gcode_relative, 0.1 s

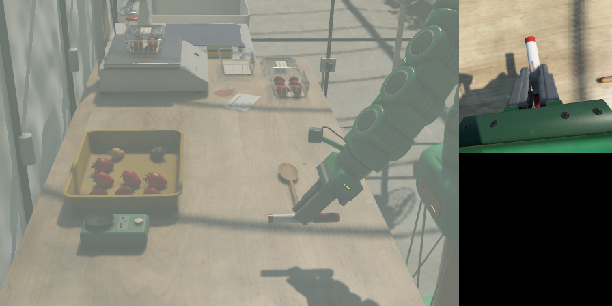R 559 415 91, 63 -2 -78, -1 -100 1, 16. Camera 756 1490 745, -5 -90 -44, -100 5 1

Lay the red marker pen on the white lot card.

G91 G1 X0.4 Y-8.6 Z0.6 A0.0 B0.0 C0.0 S7.2
